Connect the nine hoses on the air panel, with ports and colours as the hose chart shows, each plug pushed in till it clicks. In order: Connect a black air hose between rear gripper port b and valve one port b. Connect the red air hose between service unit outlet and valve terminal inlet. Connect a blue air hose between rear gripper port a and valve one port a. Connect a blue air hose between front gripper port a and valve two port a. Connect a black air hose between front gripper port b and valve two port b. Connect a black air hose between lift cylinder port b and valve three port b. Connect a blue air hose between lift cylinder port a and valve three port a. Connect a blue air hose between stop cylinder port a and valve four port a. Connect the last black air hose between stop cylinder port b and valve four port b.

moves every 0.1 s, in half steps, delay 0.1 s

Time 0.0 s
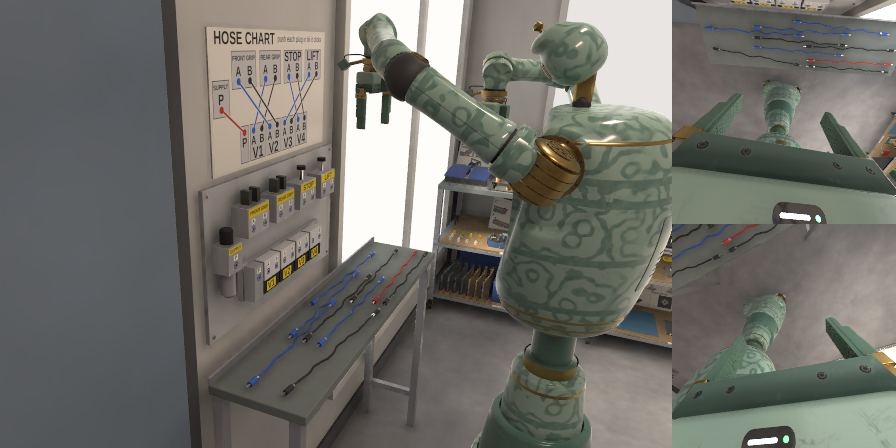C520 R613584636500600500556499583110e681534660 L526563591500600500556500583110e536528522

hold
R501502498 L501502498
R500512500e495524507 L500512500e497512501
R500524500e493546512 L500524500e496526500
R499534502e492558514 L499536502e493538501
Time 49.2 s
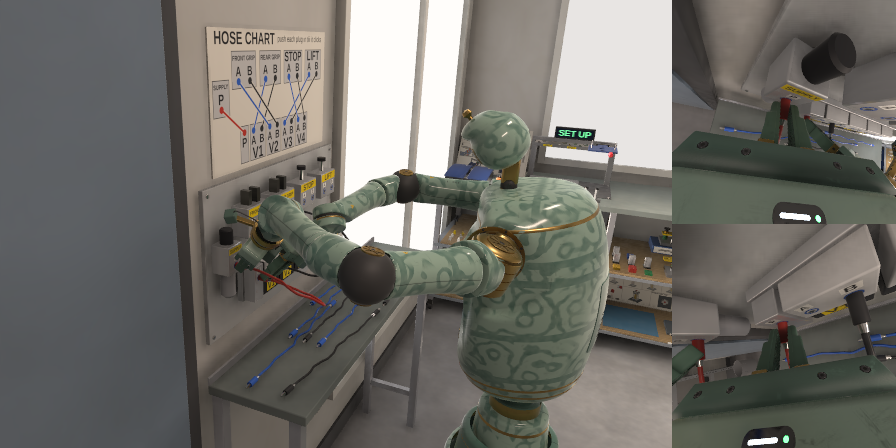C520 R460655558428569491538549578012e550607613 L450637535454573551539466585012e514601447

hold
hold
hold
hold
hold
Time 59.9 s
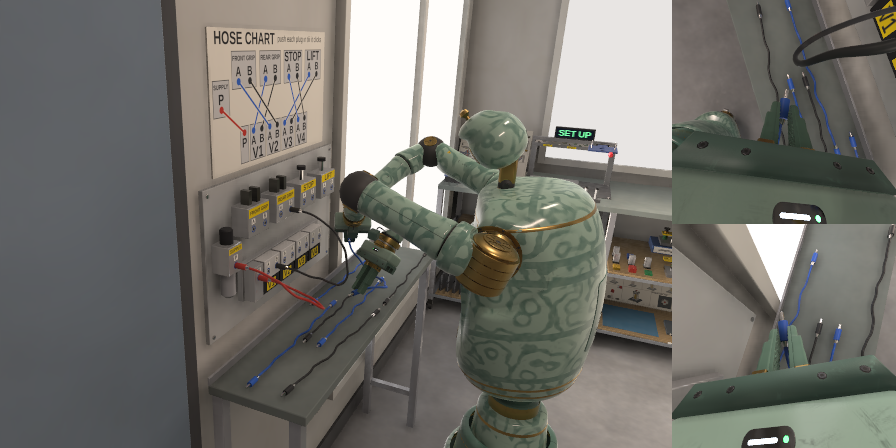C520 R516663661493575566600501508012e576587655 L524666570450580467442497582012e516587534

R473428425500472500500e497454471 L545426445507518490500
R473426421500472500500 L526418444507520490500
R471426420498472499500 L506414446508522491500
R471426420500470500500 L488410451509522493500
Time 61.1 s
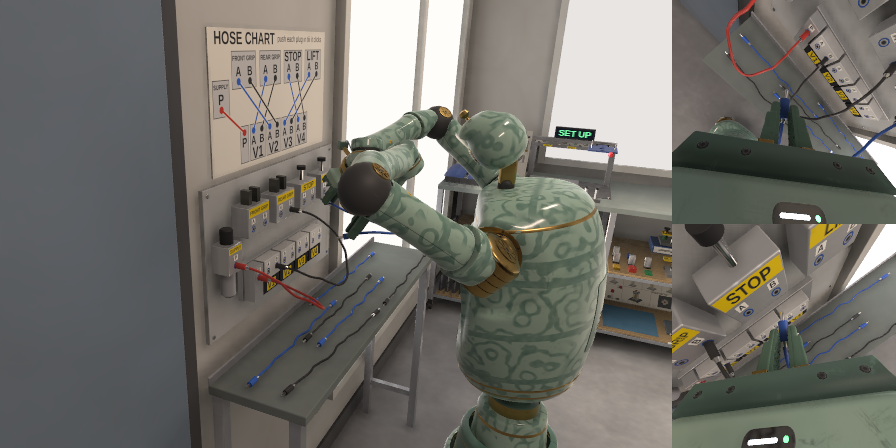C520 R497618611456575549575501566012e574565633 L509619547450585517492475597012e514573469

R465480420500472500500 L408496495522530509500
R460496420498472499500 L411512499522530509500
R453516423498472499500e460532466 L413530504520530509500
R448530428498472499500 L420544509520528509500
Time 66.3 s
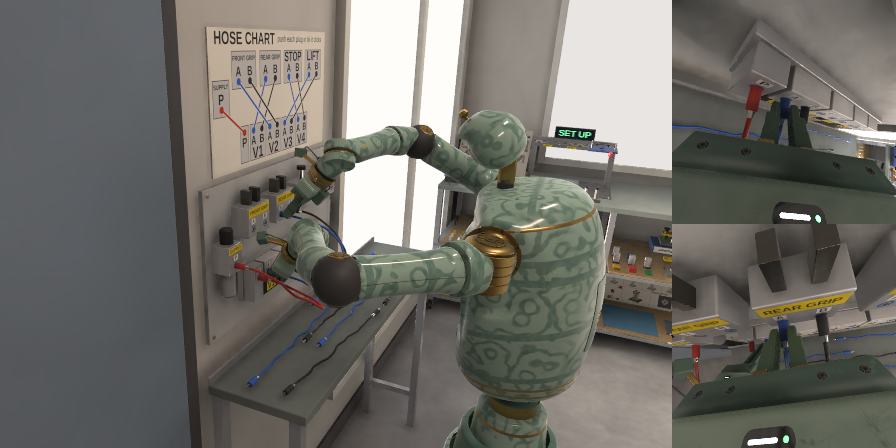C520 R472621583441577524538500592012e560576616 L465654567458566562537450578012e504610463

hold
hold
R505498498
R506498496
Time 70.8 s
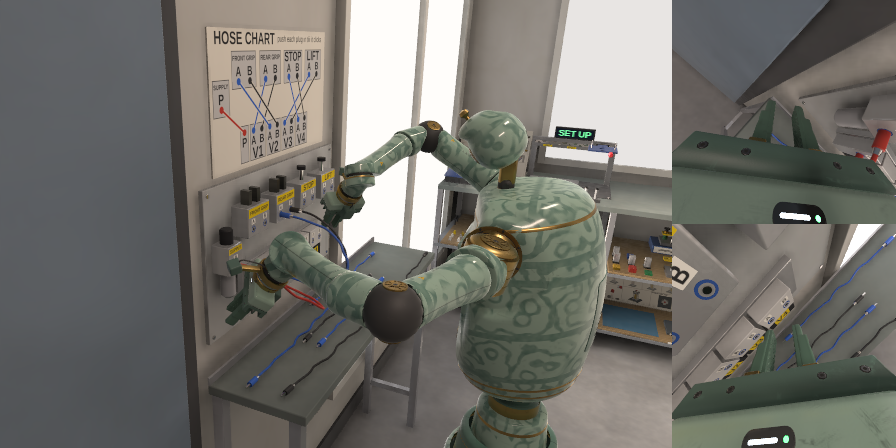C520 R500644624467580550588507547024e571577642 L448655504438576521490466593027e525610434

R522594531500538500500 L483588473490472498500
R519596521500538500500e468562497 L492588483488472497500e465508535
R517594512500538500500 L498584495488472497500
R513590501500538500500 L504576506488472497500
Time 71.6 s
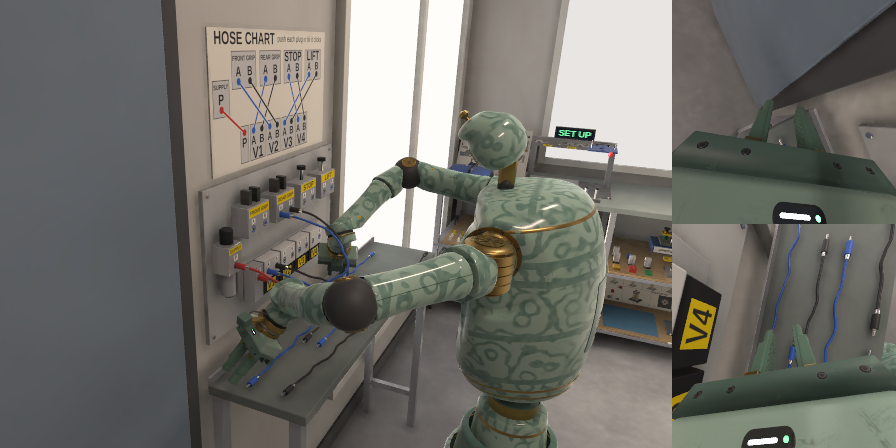C520 R506683627500579561599506492024e557603636 L448689504441578481450482585030e510616452

R492548457504528500500 L546524561489478500500
R492532464504522500500 L545512557492482499500e469488587
R492522473503514499500 L539504547494486499500e478480576
R495514481502508501500 L528500536496492500500
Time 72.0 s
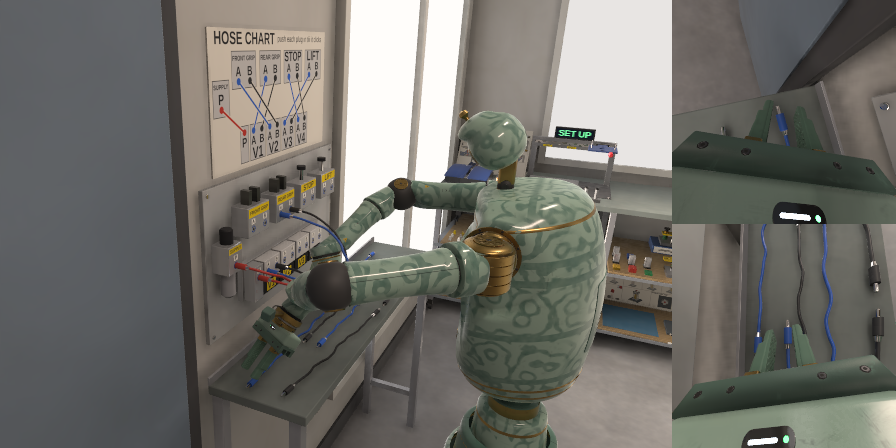C520 R505693619513577563596506472024e551615621 L457694516445577467437488577030e501617471

R498508488502506501500 L519500521498496499500
R499504493 L509500508
hold
hold
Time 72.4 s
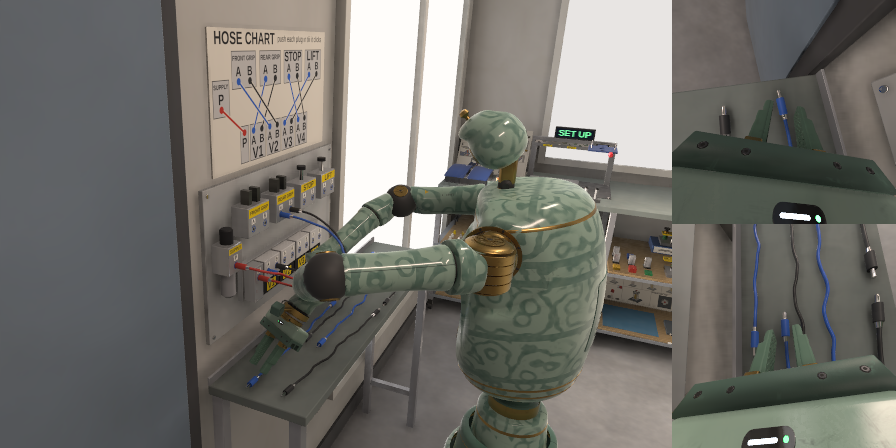C520 R504695617515576563595507469024e550618615 L460694520446576464435489575030e500615478

R502498501 L502498501
hold
hold
R501508507 L494508498498500499500
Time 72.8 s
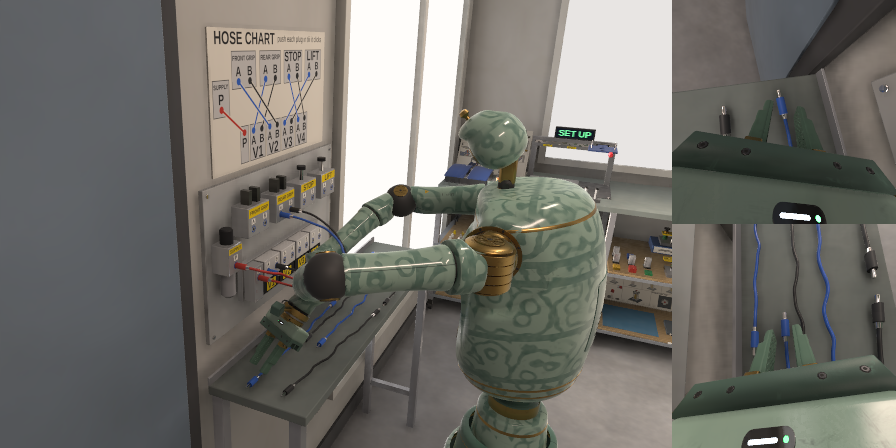C520 R504695617515576563595507469024e550618616 L461694520446576464435489575030e500615478

R502516516500502500500 L488516493
R503516519 L488518493
R503514514499502502500 L490514493
R503514508 L497514497
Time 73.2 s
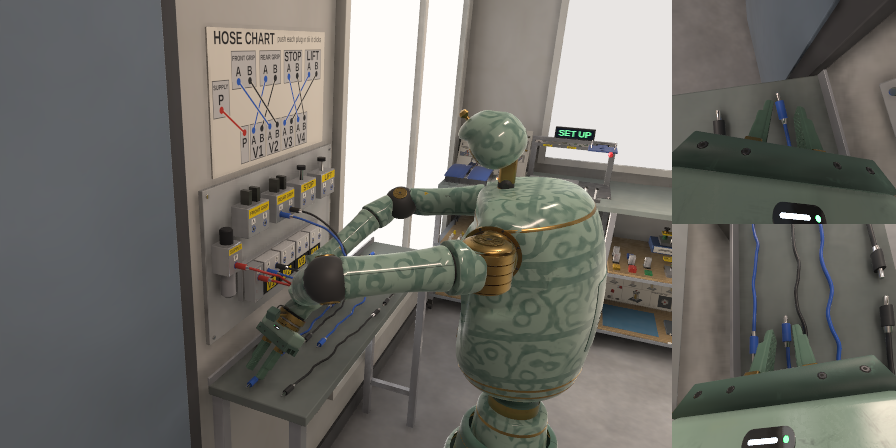C520 R504698620516576563595507468024e551620617 L458697518446576463435490575030e500617478

R501518503 L501518498
R500520500 L500520500
R501516498 L500516500
R500508500 L503510499
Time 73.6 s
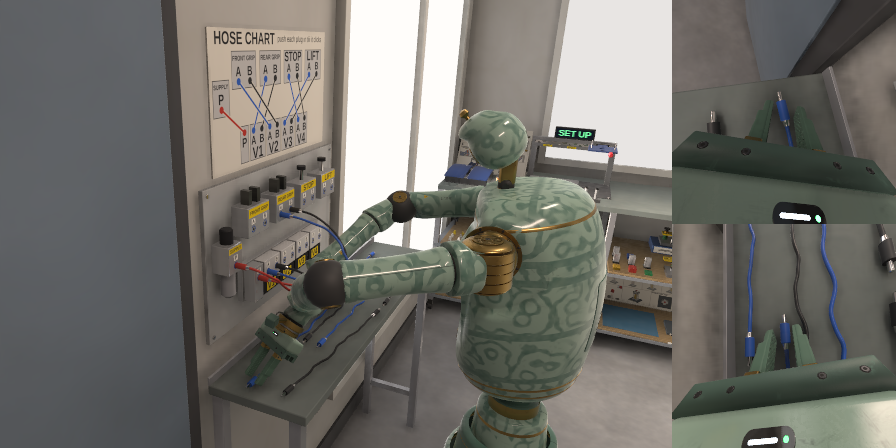C520 R505702620516577562594507468024e551623617 L458701518446576464435490575030e500620479

hold
hold
R501500498500500500476 L502500501500498500470
hold
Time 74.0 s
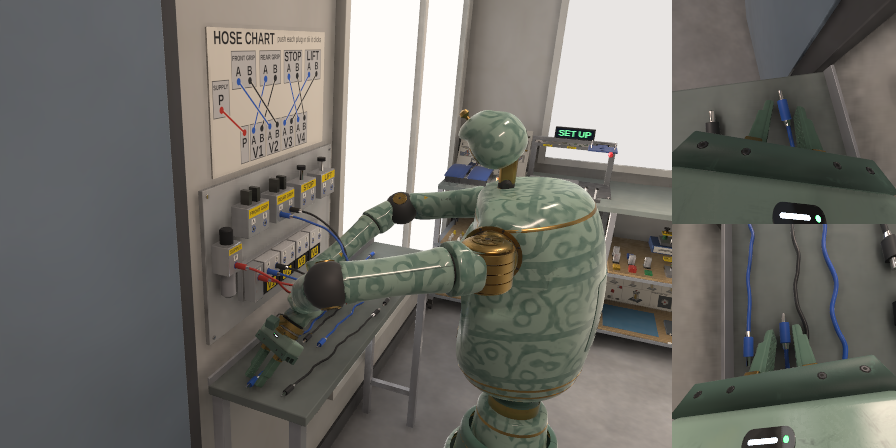C520 R504702620516577562594507468022e551624616 L458702518446576463435490575025e500620479

hold
R501498503
hold
hold
hold
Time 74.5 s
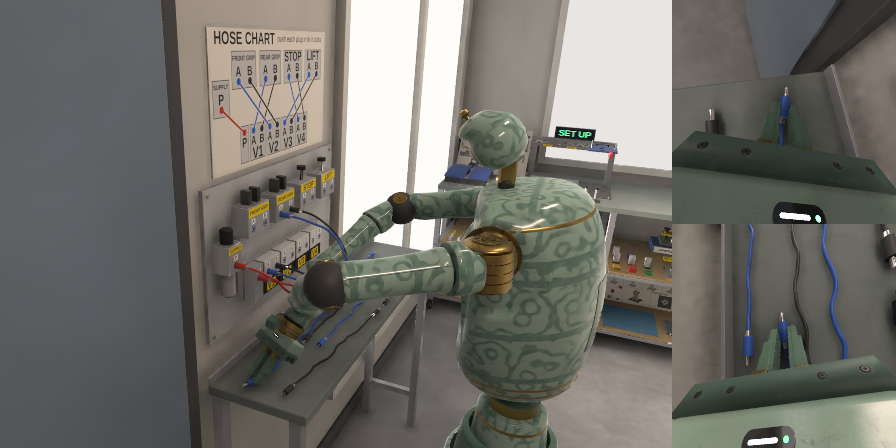C520 R504702620516577562594507468012e551624616 L458702518446576463434490575012e500620480

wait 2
R500490500499496502500 L500496496504504500500
R499480497499490506500 L498488495508508501500
R498466495497484512500 L494478493516514503500
R498454490495478517500e510454552 L493470491523518503500
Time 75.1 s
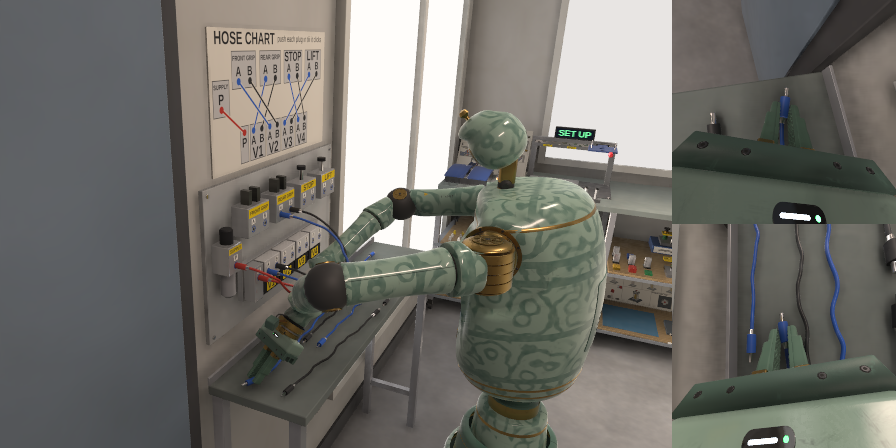C520 R504700620510578562596510473012e551621618 L458701518445577469437486577012e500620476

R497448486496474520500e516450555 L493466491524522504500
R496450483495472522500 L494464489524524504500e530484419
R496456479496472520500 L494466489524524506500
R497460477496470520500 L495466487522526505500
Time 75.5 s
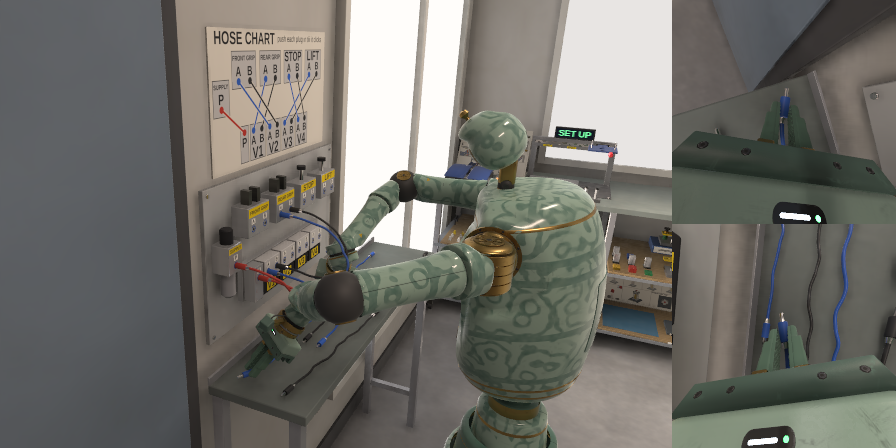C520 R503689616485580558597524491012e554611629 L456694516440580493451470582012e505617460

R498468475496470520500 L497466486520528504500
R498474473495468517500 L499466487519528506500
R497482471495468517500 L499468487517530507500
R496488470493468517500 L501468487517532507500
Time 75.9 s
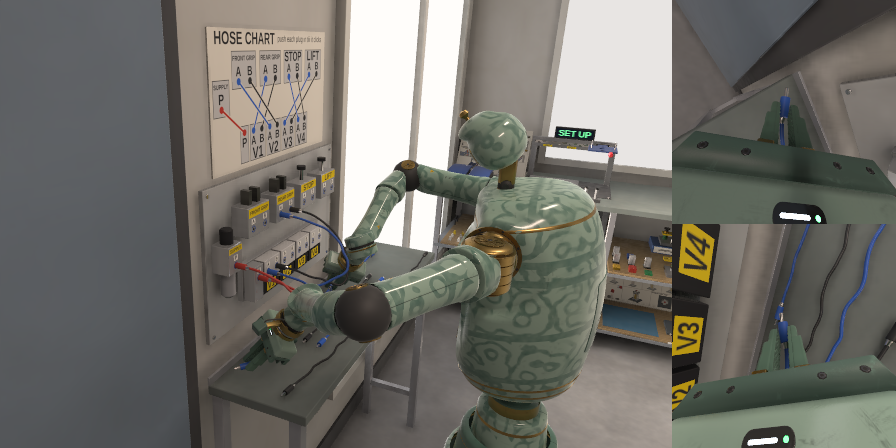C520 R502683610462578549592537512012e557605635 L456687513438577516469457585012e514616445

R496492470493466512500 L507466490514532508500
R495496472491466511500 L510464491513530510500
R496498474489466510500 L514460493511530509500
R497496477486466507500 L519456497507530509500
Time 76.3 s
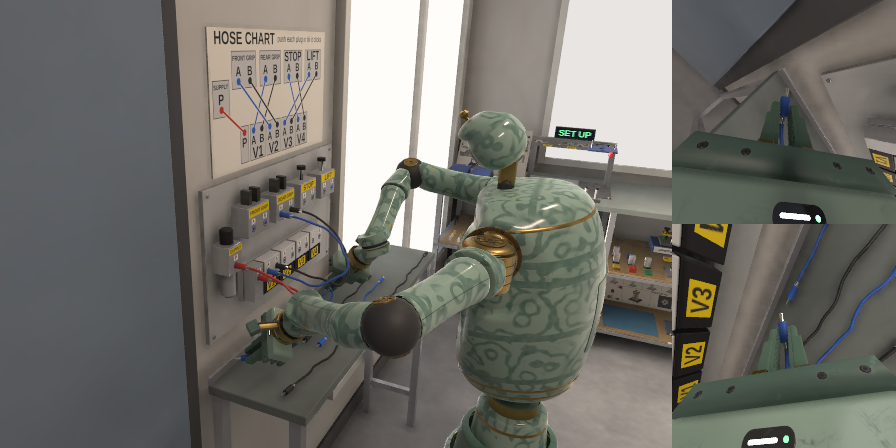C520 R501682604444576533583547531012e560604641 L457680511440570537490447584012e525616434

R494492478482466505500 L521450502503528508500
R493488482479468504500 L522446505499524506500
R493484482476470505500 L523438508496524505500
R491478481475474509500 L525430508492522503500
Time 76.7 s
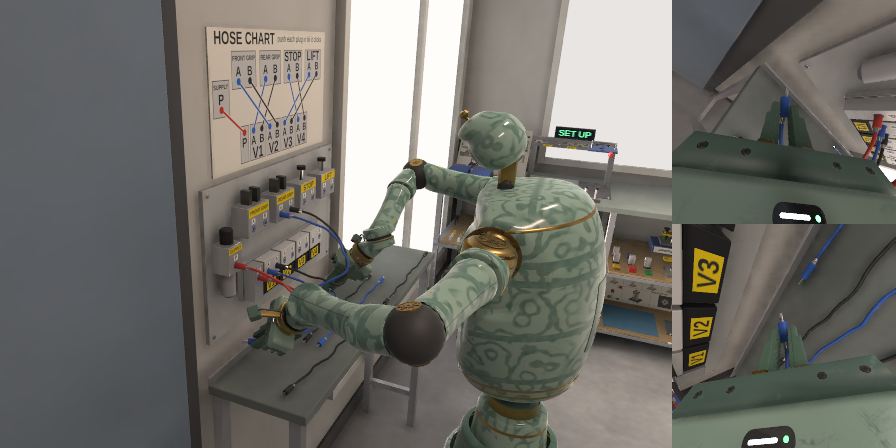C520 R499680600436577509572555543012e566607650 L462670511444567549509446584012e533615428

R490472478474476510500 L525422508488520503500
R486468477473478512500 L520414504485518504500
R482464475471480516500 L515408506482516505500
R482464477472482520500 L511406509480512507500
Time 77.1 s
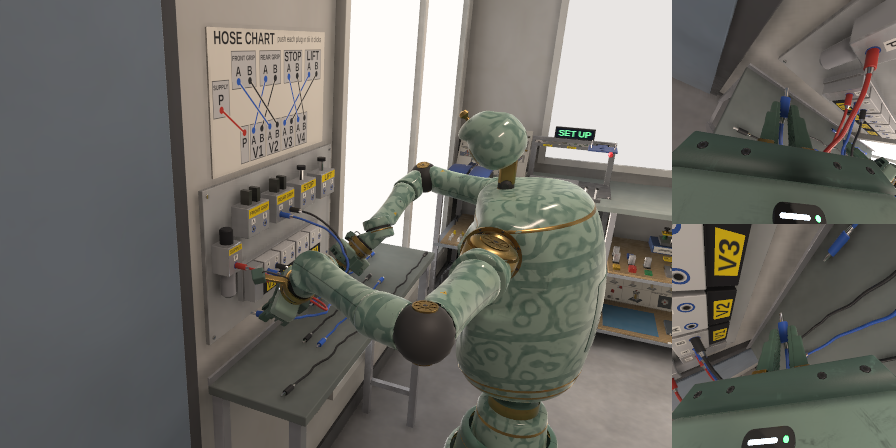C520 R496675595431571483560568542012e573611659 L466652512449570550523455586012e536614426

R480466481473484523500 L508408517480510507500
R478466484472488525500 L505410524479510508500e463462530
R480470487473490528500e530570515 L500416535478510510500e456448538
R481472489474492530500e535600509 L497424547478508510500
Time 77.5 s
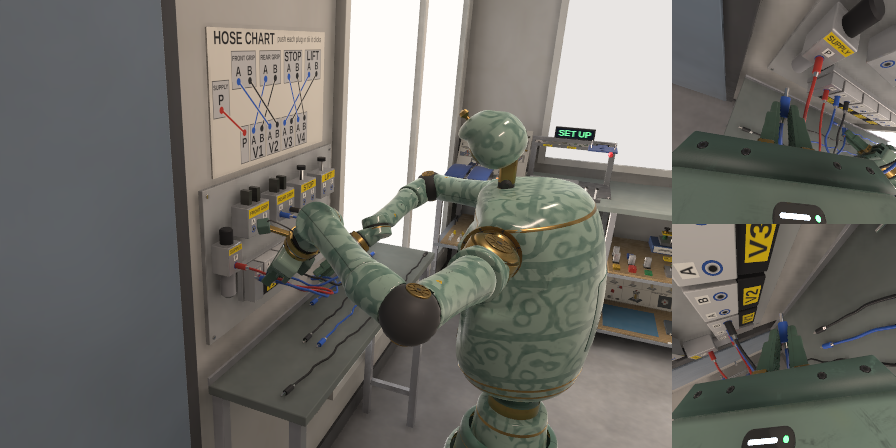C520 R492667591424553464543584533012e579619664 L467633516449574544532469590012e530608429

R480474491476496531500e543640490 L496438559478506510500
R478470491478500532500e547658466 L493452571480506511500
R480470491479504533500e542652444 L495470578483506510500
R479468489480508531500e533632427 L496486581483504508500
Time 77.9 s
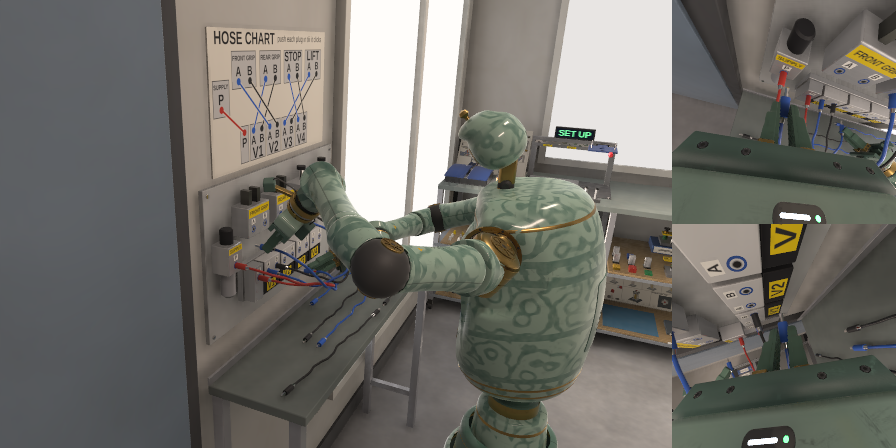C520 R487662588416529454523596519012e587645662 L466621530445576534539486591012e520595442

R477468488484508528500e521604422 L495500576486504507500
R476470485486508522500e509578423 L498508566491504507500
R477476482489506515500e498554434 L498510549493502506500
R480482481493504510500e492536447 L500508535494502504500
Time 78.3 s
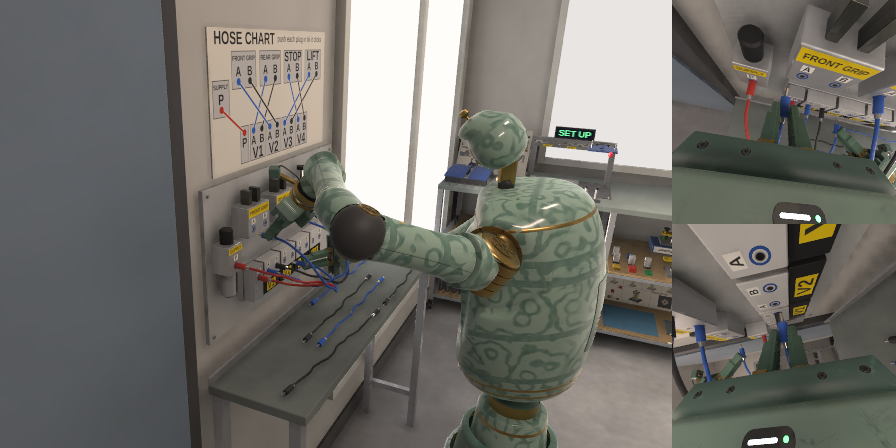C520 R482656585411509456506600507012e592667647 L465622546442577528541497591012e512586458

R486490483497502507500e493524460 L500506520
R491494490498502504500 L501502507
R497496492 L502500501
hold
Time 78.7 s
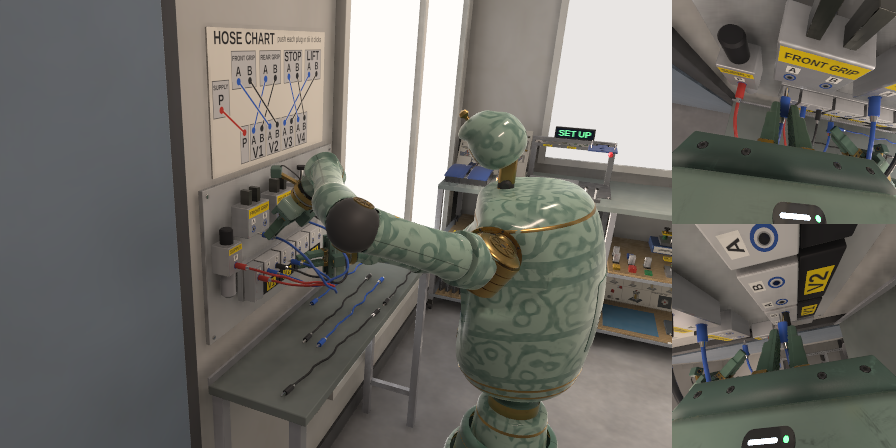C520 R479654582410504458502600505012e590672638 L465623549442577527542500591012e510585464

hold
hold
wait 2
R501502507 L500492500499502497500
R503506514499498502500e509500508 L498486499498502495500
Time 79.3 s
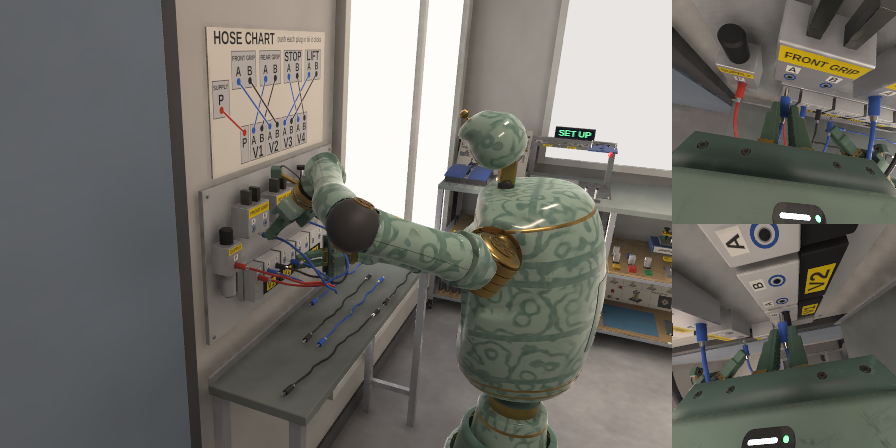C520 R479654582410504458502600505012e590672638 L465622549442577527543500591012e510585464

R502506516e508502506 L497486501
R499504513e506502502 L497488501499500497500
R495502507 L493492501
R491500505e496498498 L489496504
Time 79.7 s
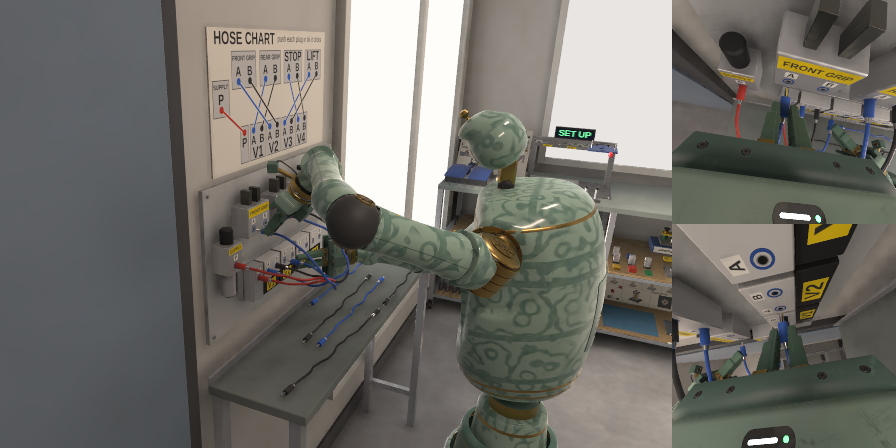C520 R479656585410503457501600505012e591673639 L464620550445579527543499590012e510584465

R489500506e493498495 L489500506
R488498508e493498497 L486500507
R486498507502500501500e491494501 L486500507
R486500507 L487498505
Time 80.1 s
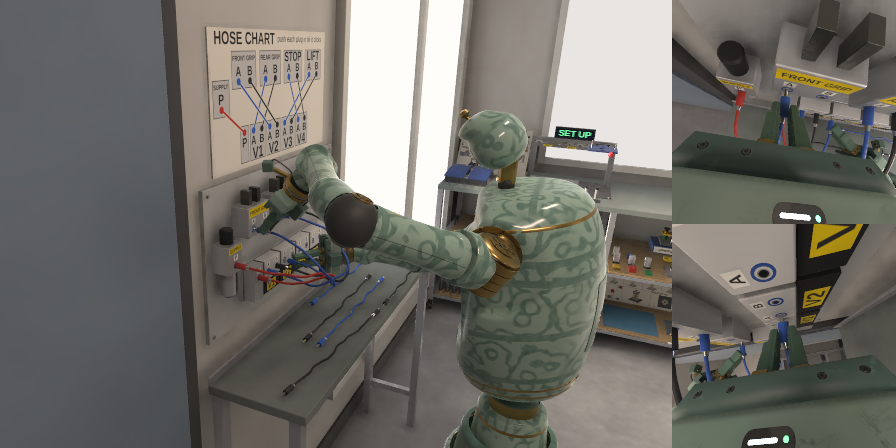C520 R477656586410504456502600505012e590672638 L461620551445579527543499590012e509584466

R488500508 L489500506
L489500504
R494498504
hold
hold
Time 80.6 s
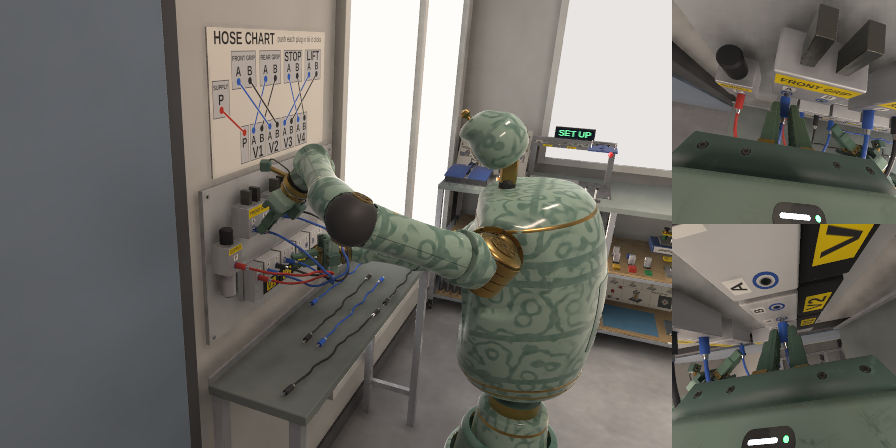C520 R476656586410504456502600506012e589671639 L460620551445579527543499590012e509584468

R489500506499504502500 L489500504502500505500
R484500506499506502500 L484500506
R482500505500500500500 L482500507500502500500
R481500509500494500500 L481500509498500495500
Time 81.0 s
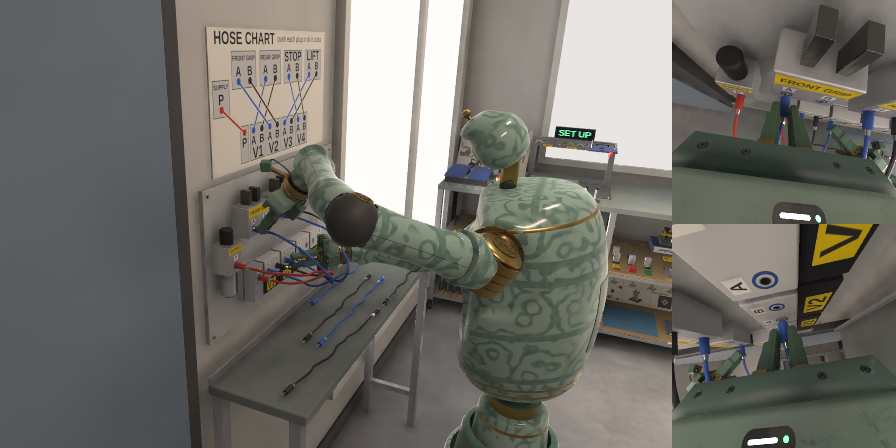C520 R476656586410504457501600506012e589672638 L460620551444579527543500590012e508584468

R476500511 L478500510500500500500
R472500514499504502500 L473502512
R470500513499508502500 L470502513503502508500
R470500515 L470502513
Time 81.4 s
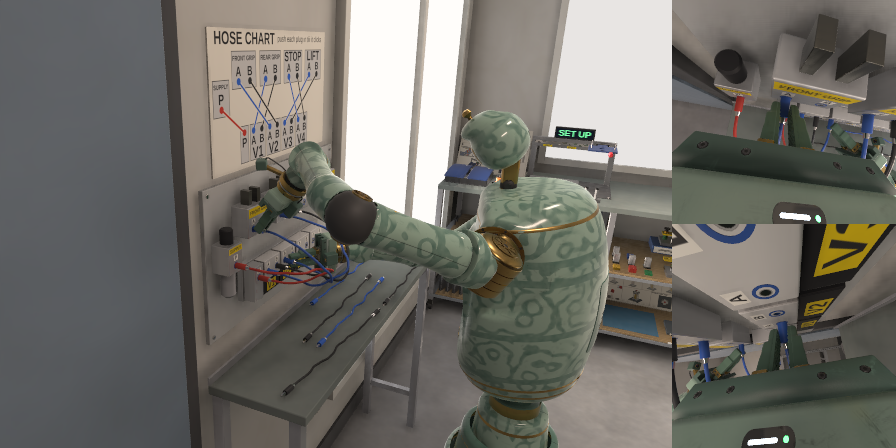C520 R474656587411504454501600505012e587667642 L459620552447581526543500590012e508584470

hold
R470500515
hold
hold
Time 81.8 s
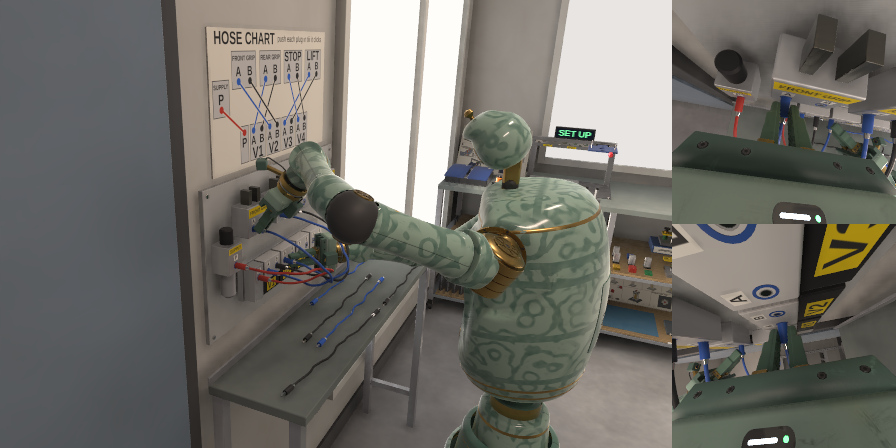C520 R474656587411504454502600505012e586667641 L459620552446581526543500590012e508584470

hold
R483500510 L483500508
R496498505 L495498502
R502498501 L503498499
